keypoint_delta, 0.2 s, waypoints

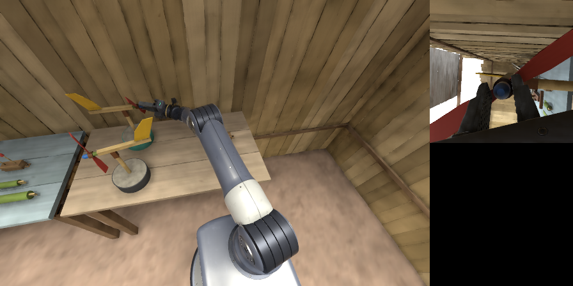R -368 554 681, -98 -11 18, -4 94 33, 26. Base. Head -12 52. Camera 809, 0 78 62, 100 0 0

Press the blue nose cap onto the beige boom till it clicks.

R500500500501493498500506502
